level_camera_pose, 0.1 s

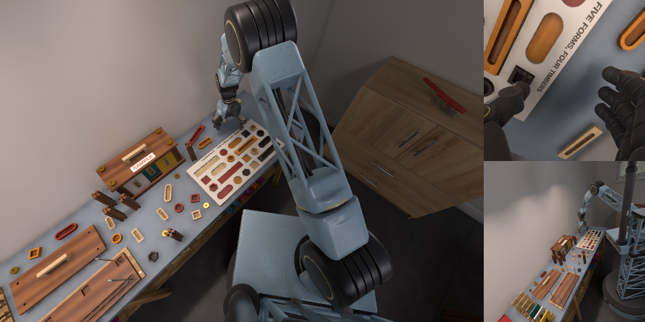R -61 855 696, 0 100 0, -98 0 22, 98, tips 0 -61 176, 30 60 178, 0 60 178, -30 60 178. Base. Camera 1723, 0 87 49, 100 0 0
R485714424500600500402500522098t500500500i500500500m500500500r500500500 B500500500

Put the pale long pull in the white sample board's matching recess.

R485714430500600500401500511119t500487500i500512500m500512500r500512500
